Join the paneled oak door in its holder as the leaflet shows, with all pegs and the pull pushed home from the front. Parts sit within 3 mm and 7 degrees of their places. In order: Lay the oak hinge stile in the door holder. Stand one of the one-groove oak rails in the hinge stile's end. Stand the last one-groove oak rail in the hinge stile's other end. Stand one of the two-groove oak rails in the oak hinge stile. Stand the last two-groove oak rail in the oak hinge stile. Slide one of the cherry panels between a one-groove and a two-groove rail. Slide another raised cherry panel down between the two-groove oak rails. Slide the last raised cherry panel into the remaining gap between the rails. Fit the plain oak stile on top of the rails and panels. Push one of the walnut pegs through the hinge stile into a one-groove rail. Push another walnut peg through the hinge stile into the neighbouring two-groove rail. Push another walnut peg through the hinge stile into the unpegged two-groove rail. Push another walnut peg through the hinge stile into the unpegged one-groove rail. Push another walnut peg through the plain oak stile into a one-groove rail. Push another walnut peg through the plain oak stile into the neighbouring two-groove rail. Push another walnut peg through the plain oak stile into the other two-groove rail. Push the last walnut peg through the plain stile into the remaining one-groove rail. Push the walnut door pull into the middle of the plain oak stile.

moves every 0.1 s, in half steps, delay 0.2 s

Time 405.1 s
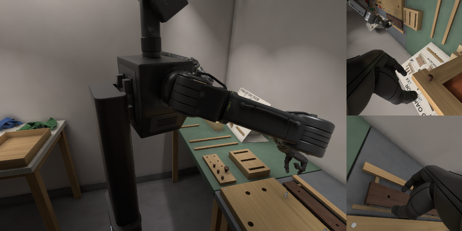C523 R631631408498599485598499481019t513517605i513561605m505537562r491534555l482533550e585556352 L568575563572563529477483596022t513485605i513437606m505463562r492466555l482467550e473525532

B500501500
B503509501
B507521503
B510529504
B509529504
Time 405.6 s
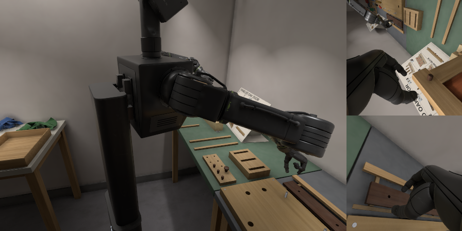C523 R630631409498599486598500481019t513517605i513561605m505537562r491534555l482533550e585556357 L567574564572562529477482596022t513485605i513437606m505463562r492466555l482467550e472525536

B506519502
hold
hold
hold
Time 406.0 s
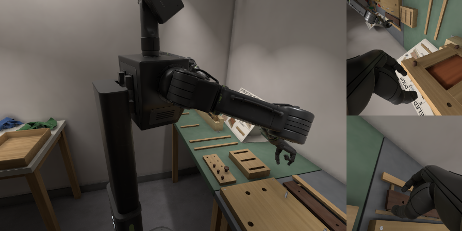C523 R628631425498599484598499482019t513517605i513561605m505537562r491534555l482533550e584556366 L563577580572563529476484596022t513485605i513437606m505463562r492466555l482467550e469525545

hold
hold
hold
hold
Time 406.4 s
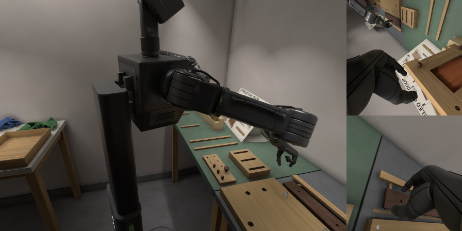C523 R629631420498599486598500482019t513517605i513561605m505537562r491534555l482533550e584556365 L564574574572562530476482595022t513485605i513437606m505463562r492466555l482467550e470525544

hold
hold
hold
hold
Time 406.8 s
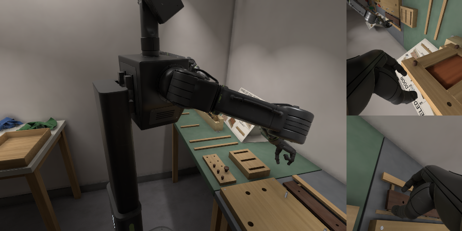C523 R628631422498599485598499482019t513517605i513561605m505537562r491534555l482533550e584556365 L564575577572562529476483596022t513485605i513437606m505463562r492466555l482467550e469525544

hold
Li500501500
L496504495498500493500t500495500i500506500
L495510486494500485500
